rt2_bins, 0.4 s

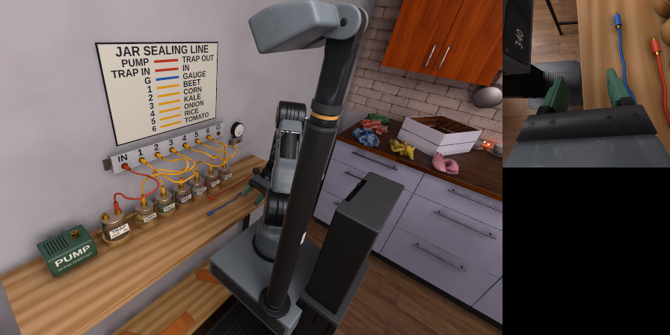R 300 -155 57, 5 80 -59, 99 3 13, 62. Base. Camera -214 551 757, 51 -68 -53, -76 -65 10

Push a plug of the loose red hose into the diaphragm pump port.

0 184 153 142 142 146 81 88 128 128 128
